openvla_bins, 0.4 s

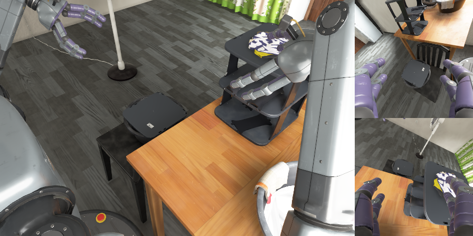R 212 -136 639, -38 -3 92, 61 -76 23, 151, tips 22 -87 176, 22 87 176, -22 87 176, -22 -87 176. L -314 -293 897, 77 47 43, -31 86 -40, 139, tips 22 79 176, 22 -79 176, -22 -79 176, -22 79 176. Camera 1453, 1 -70 -72

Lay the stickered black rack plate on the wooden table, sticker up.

128 128 128 128 128 128 255 128 128 128 128 128 128 128 128 128 128 128 128 122 157 153 90 102 97 190 128 122 128 128 139 128 128 139 128 128 117 128
